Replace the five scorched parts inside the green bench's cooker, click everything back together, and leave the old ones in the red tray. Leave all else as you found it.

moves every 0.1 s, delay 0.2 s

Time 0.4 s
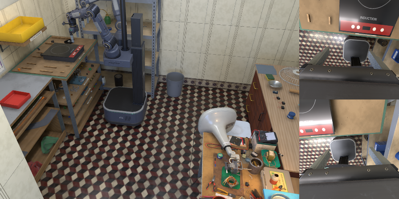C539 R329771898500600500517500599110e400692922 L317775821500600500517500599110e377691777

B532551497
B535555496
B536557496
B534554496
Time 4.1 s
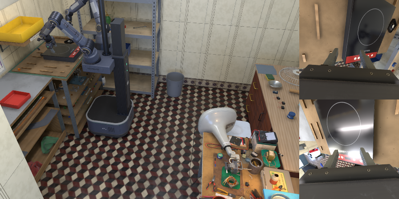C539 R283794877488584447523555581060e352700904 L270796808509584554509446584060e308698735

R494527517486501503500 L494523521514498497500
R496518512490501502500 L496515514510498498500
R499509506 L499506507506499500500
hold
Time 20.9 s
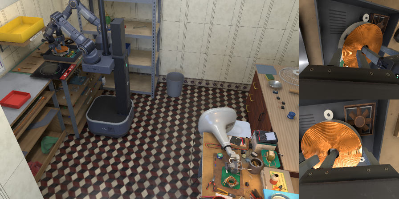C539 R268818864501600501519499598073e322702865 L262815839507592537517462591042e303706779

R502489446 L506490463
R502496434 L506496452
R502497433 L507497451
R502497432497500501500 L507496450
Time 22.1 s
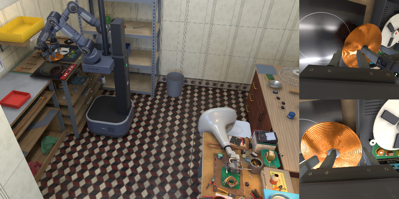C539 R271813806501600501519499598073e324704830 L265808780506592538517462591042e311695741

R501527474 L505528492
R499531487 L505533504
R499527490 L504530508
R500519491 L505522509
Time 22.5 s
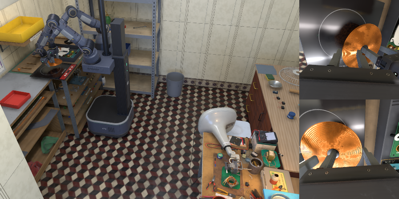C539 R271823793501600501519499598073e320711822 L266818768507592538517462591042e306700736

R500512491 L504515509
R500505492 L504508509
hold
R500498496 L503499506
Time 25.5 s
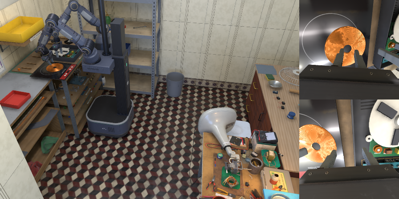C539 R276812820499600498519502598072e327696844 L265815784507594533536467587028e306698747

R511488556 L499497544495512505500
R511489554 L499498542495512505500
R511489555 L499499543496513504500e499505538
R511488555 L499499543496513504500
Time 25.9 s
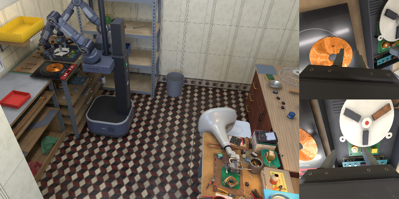C539 R281807845500600498519502598072e333691858 L264814804505597524555477581028e305698761

R510488554 L498500543496512504500
R511488555 L499500543495513504500
R511489553 L498500542496513503500
R511488554 L499499543496513503500
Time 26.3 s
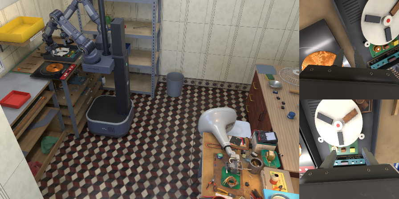C539 R285803868500600498519502598072e341688870 L263814822504598518569485570028e306702776

R511488554 L499500543496512503500
R511488554 L499501543495513503500
R510488555 L498502543495513502500
R510488555 L498503543495513502500
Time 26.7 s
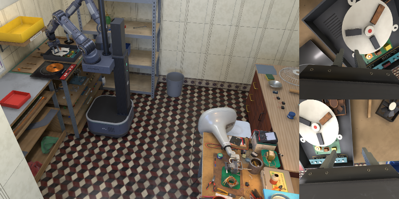C539 R290798890500600498518502598072e348687880 L263814839502599511581492557028e306708790

R510489553 L499504541496512502500
R511488553 L499505539496512502500
R510488551 L499505536496511502500
R509490545 L499504528497509501500
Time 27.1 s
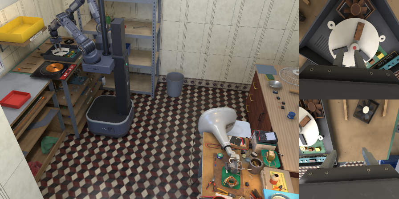C539 R294794912500600498519502598072e352688887 L262816857501600503591498542028e307720803

R508492536 L500503520498507501500
R505495519 L500501508
hold
hold
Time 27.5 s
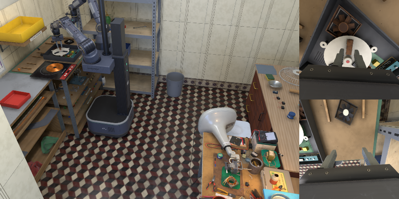C539 R297791927500600498519502598072e352690891 L261818866500600499594500533028e308729810

R500499498 L500499499
hold
hold
hold
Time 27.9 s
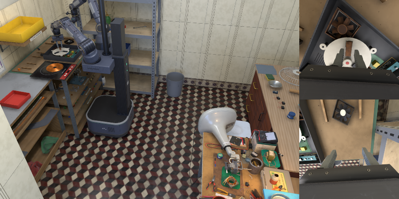C539 R297791928500600498519502598072e352690891 L261818866500600500594500533028e308729810

hold
R500499498 L501499498
R500499497 L500499497
L500499497
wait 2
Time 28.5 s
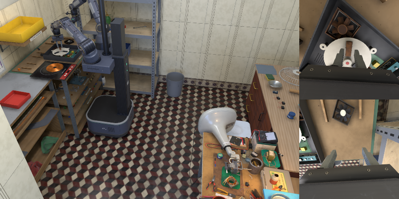C539 R297791927500600498519502598072e352690891 L261818866500600500594500533028e308729810

L501505499
L501510499
L501512498
L501509499
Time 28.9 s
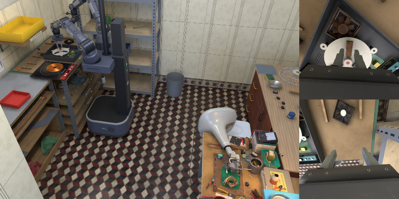C539 R297791927500600498519502598072e352690891 L261820866500600500594500533028e307730810

L501505499
L501501499
hold
hold
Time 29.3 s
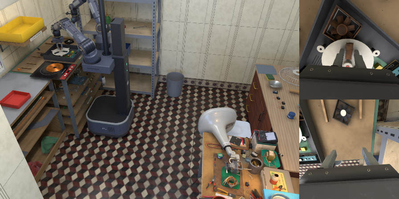C539 R297791927500600498519502598072e352690891 L261822866500600500594500533028e307731810

L501499499500500500472
hold
hold
hold
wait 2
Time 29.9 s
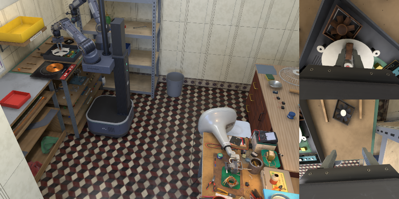C539 R297791927500600498519502598072e352690891 L261822866500600500594500533017e307731811

hold
L501499499499500504500
L501499499497500508500
L502499499496500513500
L502499499495500515500
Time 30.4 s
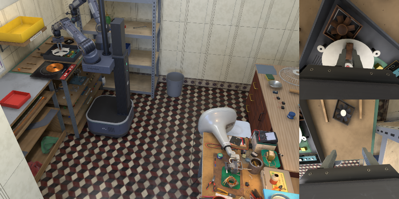C539 R297791927500600498519502598072e352690891 L261822866493600497594508533016e309730812

L502500499494500516500
L502500499495500516500
L502500499494500516500
L502500499495501515500
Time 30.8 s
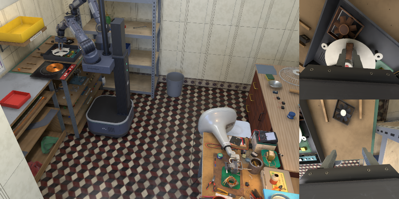C539 R297791927500600498519502598072e352690891 L262822866473596490590529532016e320726818

L502500499496501512500
L501499499497500508500
L501496499499500503500
L501493499501500499500
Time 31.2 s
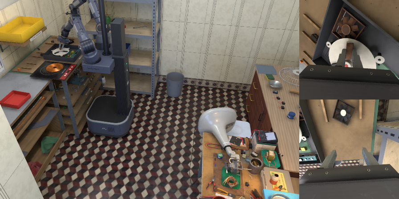C539 R297791927500600498519502598072e352690891 L262822866456589484584546529016e329726824

R501498498 L501490499501500498500
L501490499
L501492499500500500500
hold
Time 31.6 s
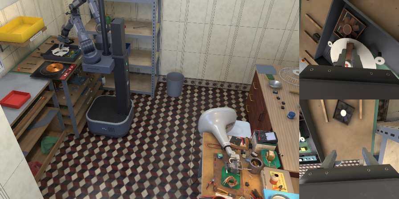C539 R297790927500600498519502598072e352690891 L262819866458590485585544530016e328725823

hold
L501500499
L501499498
L500494492501499500500
L499489482501498500500
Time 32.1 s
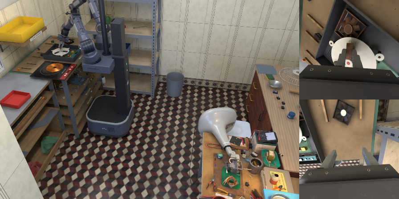C539 R297790927500600498519502598072e352690891 L262818866458590485585544530016e328724822

L496490465502495499500
L494496452503493499500
L492499442504491499500
L493499441504491499500e495477479
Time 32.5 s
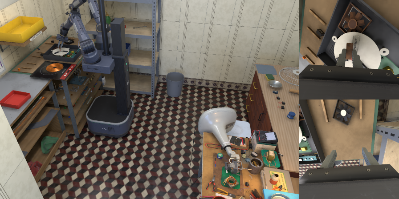C539 R297790927500600498519502598072e352690891 L261815857460590485584543534016e328715817

L494499440504491499500
L494499441503492500500
L493500442503492500500
L493500442503491499500
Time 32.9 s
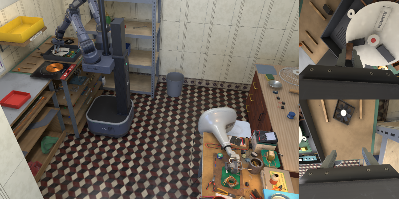C539 R297790927500600498519502598072e352690891 L257815830463592486578539548016e325706808

L493499442503491499500
L493499442503491499500
L493500443503492500500
L493501443503492500500
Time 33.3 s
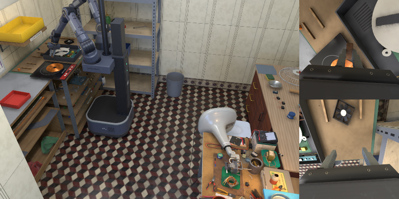C539 R297790927500600498519502598072e352690891 L254816809465593486573537558016e320700796

L493501442503491499500
L493501441503491499500
L493501441503491499500
L494500442503491500500
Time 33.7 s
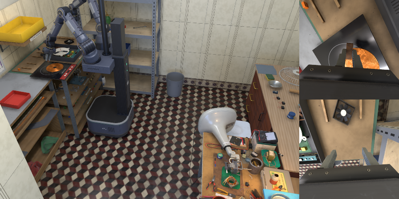C539 R297790927500600498519502598072e352690891 L251816786468594485566533568016e314697783

L493500441503491500500
L493501443503491500500
L493501443503491499500
L493501441503491499500
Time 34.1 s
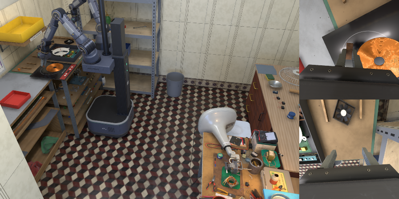C539 R297790927500600498519502598072e352690891 L247817763470594486557530577016e308696767

L493500443503492500500
L494501443502492500500
L493500442502491500500
L494501443502491499500
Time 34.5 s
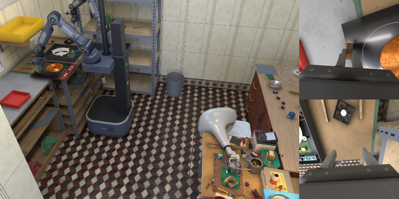C539 R297790927500600498519502598072e352690891 L244817736473595486546525585016e305698749

L493500441503491499500
L493501443503491500500
L493501443502491500500
L494501443502491500500
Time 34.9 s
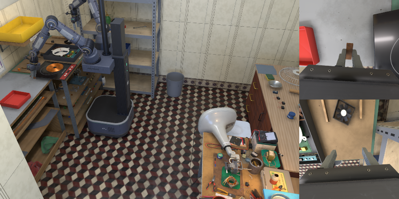C539 R297790927500600498519502598072e352690891 L240818713476596487535521591016e305702733

L494500444502491499500
L494500442502491500500
L493500443502491500500
L494501444502491500500
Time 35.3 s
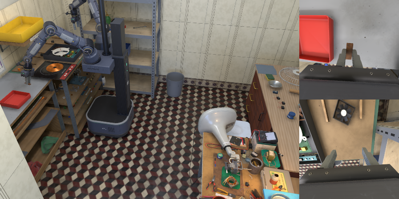C539 R297790927500600498519502598072e352690891 L237818692479597487524519595016e304710720

L493501444501491499500
L493500443501491499500
L493500444501491500500
L494500445501491500500
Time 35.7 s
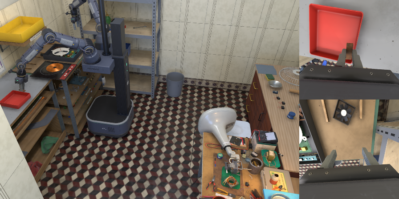C539 R297790927500600498519502598072e352690891 L234819669482597487513516598016e302722710

L495500456501493500500
L496499470501496500500
L498498484500498501500
hold
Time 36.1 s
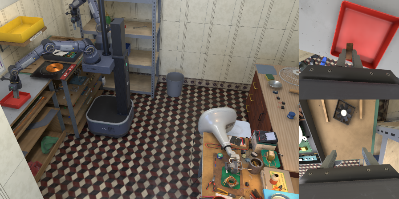C539 R297790927500600498519502598072e352690891 L231820648484598487501513599016e300739702

hold
hold
hold
hold
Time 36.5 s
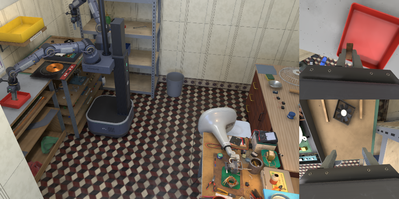C539 R297790927500600498519502598072e352690891 L231820646484598487501513599016e300741701

L501498501
L501498502
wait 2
L501499501
hold
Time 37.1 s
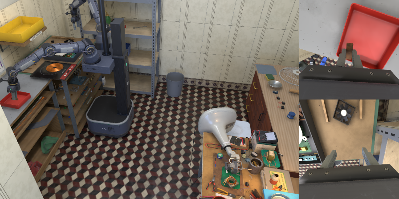C539 R297790927500600498519502598072e352690891 L231820647484598487501514599016e300740702

L501504501
L502513500
L502522500
L502525500
L501523500
L502520500
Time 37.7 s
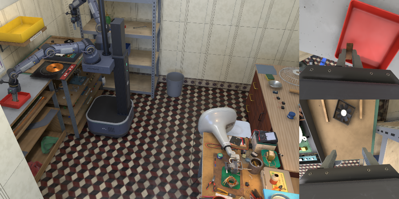C539 R297790927500600498519502598072e352690891 L231826647484598487501513599016e299745701

L502514500
L501506500
hold
hold
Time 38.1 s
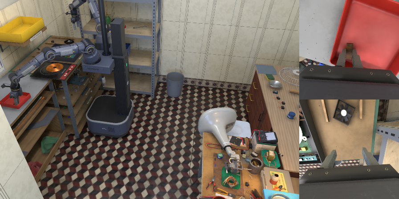C539 R297790927500600498519502598072e352690891 L231833647484598487501513599017e299749701

L501501501500500500513
hold
hold
hold
L501496500
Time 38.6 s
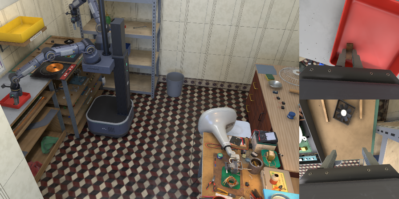C539 R297790927500600498519502598072e352690891 L232834647484598487501513599029e298750701

L501485501
L501474501
L500470501
L501475500
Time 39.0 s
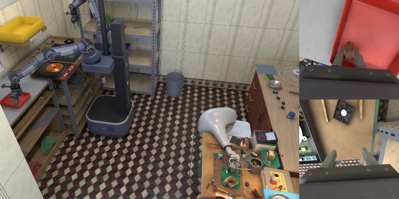C539 R297790927500600498519502598072e352690891 L231831647484598487501514599029e299746701

L501484500
hold
hold
hold
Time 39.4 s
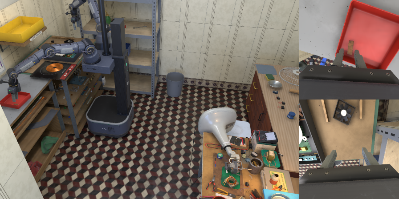C539 R297790927500600498519502598072e352690891 L231822647484598487501514599029e300742701

R501501497499497501460 L504498517501498499511
R500503492497494501460 L507497534502496499500
R499505488496492501460 L508494549503494498500
R499507485495490501500 L510495556504493498500
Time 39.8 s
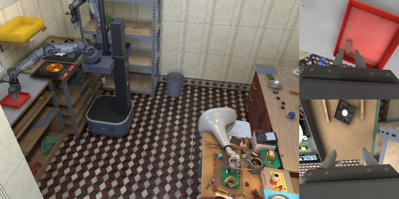C539 R296791925499600497515503599072e353690891 L232822653485598488498512599029e300735704

R498507482494488502460 L510495559504493497500e499464530
R498508479493487503460 L512495561504493497500
R498508478492487503460 L511495560503493497500
R498508478492487504500 L511495560503493497500
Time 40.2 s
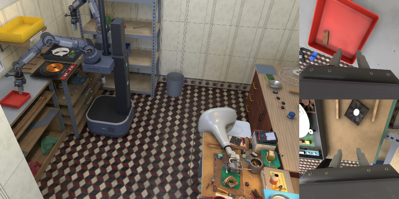C539 R295794918498599489499511599032e352691893 L236820676489599491489507599040e299720715

R497508479493486504500 L511496560503493497500
R497508478493486504500 L511497561504494497500
R498508479493487504500 L510497559503494497500
R498508478493487505500 L510497561503494497500
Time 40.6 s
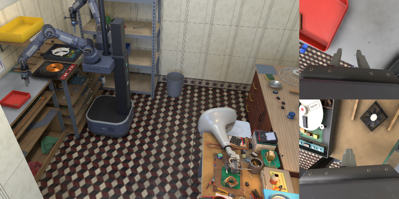C539 R294797909496597478479521596000e352693895 L241819700494600495479504598040e300710726

R498507479493487506500 L510498559503494497500
R497507478493487506500 L511499560503495497500
R498507479494487506500 L510499559502496498500
R497508478494487506500 L510498559502496499500
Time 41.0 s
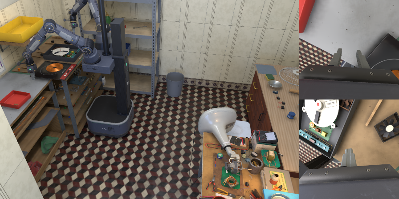C539 R292801900494594467460527587000e352695897 L245819725498600498471501596040e301705738

R498508478493488507500 L510498559501497499500
R497507478493488507500 L510499560501498499500
R498507479494488507500 L510499558
R498507478494488508500 L510499558
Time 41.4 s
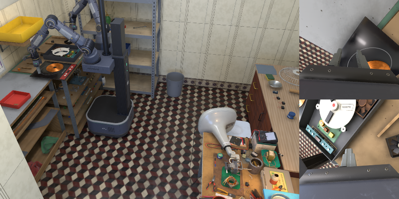C539 R290805891492590457440530574000e350697901 L249818753500600499467501594040e302701751

R498507478494488508500 L509498559
R497506479494488508500 L510498559
R497507478494488509500 L510498559
R497507478494489509500 L510499558
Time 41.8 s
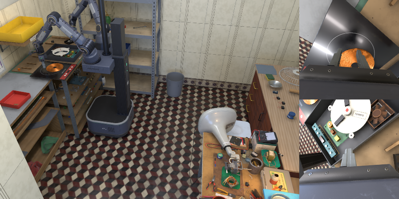C539 R289807883491585449427529562000e349701904 L252818774500600500467500594040e304700764

R498507478494489509500 L509499558
R498507478494489509500 L509499559
R498507478494489510500 L509499558
R497506478494489510500e493515509 L510499559
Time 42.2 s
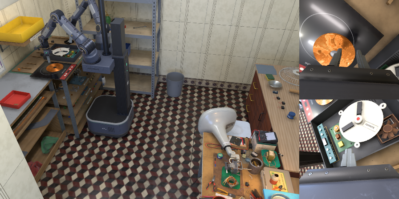C539 R288811874489579440415523547000e347706908 L256818798500600499467500594040e306702778

R497506478494490511500e493516509 L510499559
R497507478494491511500 L510499558
R498507478494491511500 L510499559
R498506480495491510500 L509499558
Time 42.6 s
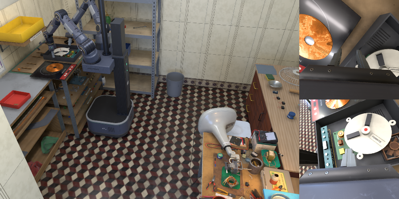C539 R286814866487572432406513532000e345712912 L260817822500600499467501594040e310706792

R498504483496493509500 L509499557
R499503486497494507500 L509499554
R499502489497496505500 L507499544
R499502492498497504500 L505500531
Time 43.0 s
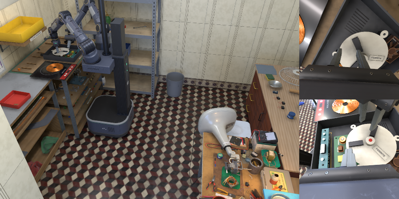C539 R285816859486566426402503521000e344719916 L264817846500600499467501594040e313714805

L503500515
hold
hold
hold
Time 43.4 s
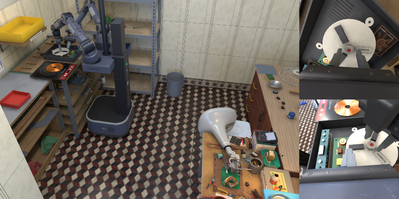C539 R285817857486564425402500519000e343721917 L265817855500600500467500594040e314718809

hold
hold
L500499497
R501500499
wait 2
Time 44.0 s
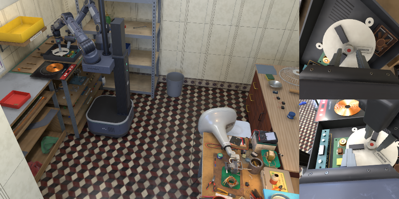C539 R285817857486564425402500519000e343721917 L265817854500600500467500594040e314717809

hold
L501505499
L501510499
L501512499
L501510500
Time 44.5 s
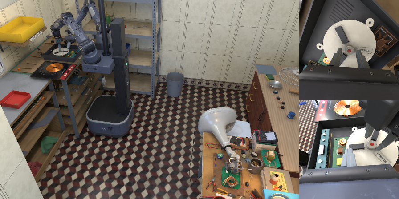C539 R285817857486564425402500519000e343721917 L265819854500600500467500594040e314719809

hold
L501502500
L501499499
hold
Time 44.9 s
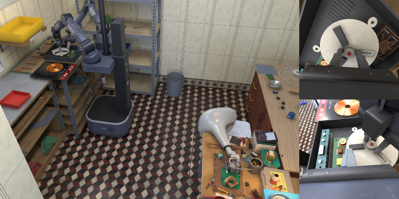C539 R285817857486564425402500519000e343721917 L265822854500600500467500594040e313720810

L501499499500500500460
hold
hold
hold
hold
